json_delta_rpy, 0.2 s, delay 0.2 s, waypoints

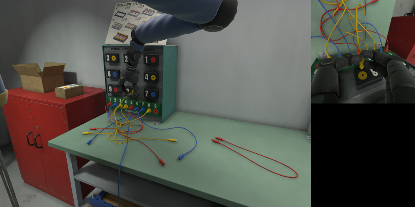R 817 -27 179, 19 34 -92, 6 93 35, 0, tips 0 -14 159, 15 4 159, -15 11 160. Base. Camera -42 -608 464, 86 40 -31, 42 -91 1

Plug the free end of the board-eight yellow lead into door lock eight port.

{"arm": {"position": {"x": 5.8, "y": 0.5, "z": -0.3}, "rotation": {"roll": -0.1, "pitch": -0.4, "yaw": 0.5}, "thumb": {"thumb_x": 0.0, "thumb_y": 7.0, "thumb_z": -4.0}, "index": {"index_x": 0.0, "index_y": -4.1, "index_z": -2.1}, "middle": {"middle_x": 0.0, "middle_y": -6.0, "middle_z": -3.0}}}
